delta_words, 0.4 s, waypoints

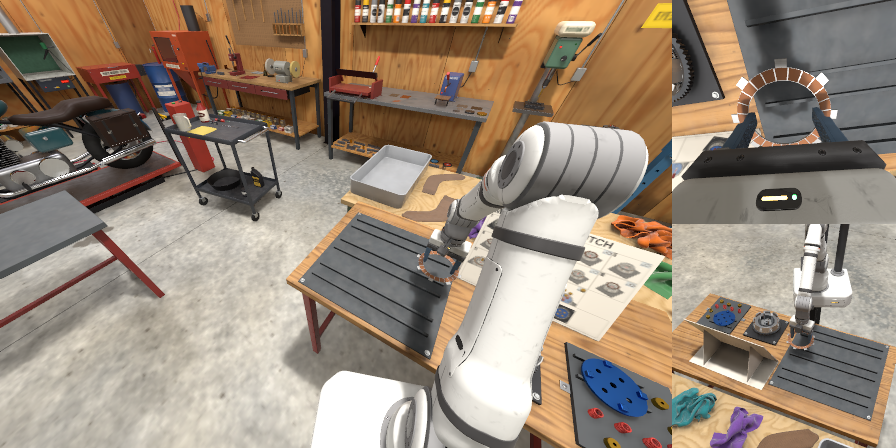R 351 615 470, 0 100 0, -81 0 58, 80. Base. Camera 1584, 0 68 74, 100 0 0

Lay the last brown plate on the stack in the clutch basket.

R right 58 up 16 near 86 ccw 2 open 4 B500500500
